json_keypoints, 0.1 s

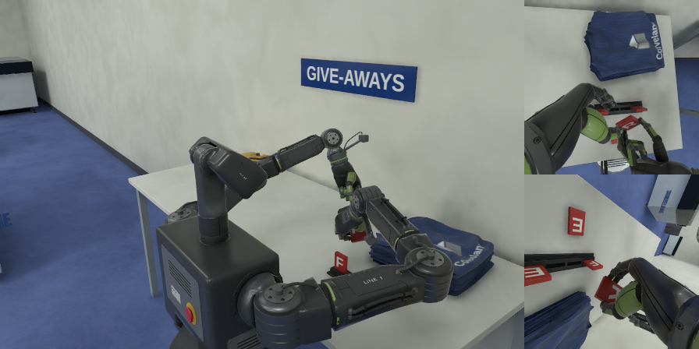R 540 70 202, 75 21 -63, -53 75 -38, 45, tips 15 18 124, 23 78 125, 6 78 125, -10 43 56, -22 42 51. L 593 136 268, -41 -63 -66, -74 -19 65, 39, tips 15 -20 125, 23 -74 126, 6 -74 125, -10 -41 66, -21 -40 59. Base. Camera -340 -766 828, 51 79 -34, 83 -55 -3
{"right": {"points": [450.2, 44.4, 277.7, 557.2, 45.2, 214.4, 522.6, 94.0, 189.7], "thumb": [14.8, 18.2, 124.1], "index": [23.2, 77.9, 125.3], "middle": [6.0, 77.7, 125.2], "ring": [-10.1, 43.1, 55.9], "little": [-21.9, 41.8, 51.2]}, "left": {"points": [642.2, 212.1, 346.5, 571.3, 130.5, 286.7, 614.8, 141.9, 248.6], "thumb": [14.6, -19.9, 124.5], "index": [23.4, -73.8, 125.5], "middle": [6.1, -74.0, 125.4], "ring": [-9.9, -40.7, 65.7], "little": [-21.1, -39.6, 59.2]}, "base": [0.0, 0.0, 0.000]}

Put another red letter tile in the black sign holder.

{"right": {"points": [450.1, 44.3, 277.8, 553.2, 50.6, 211.7, 526.4, 88.4, 192.6], "thumb": [16.2, 39.9, 119.1], "index": [22.3, 67.0, 123.5], "middle": [5.5, 66.7, 122.0], "ring": [-10.2, 43.4, 55.7], "little": [-21.3, 41.0, 51.6]}, "left": {"points": [640.9, 208.8, 344.1, 569.6, 127.8, 284.0, 613.2, 139.1, 245.9], "thumb": [14.7, -19.7, 124.5], "index": [23.3, -73.8, 125.5], "middle": [6.0, -73.2, 125.3], "ring": [-9.9, -40.8, 65.2], "little": [-20.8, -39.6, 59.3]}}
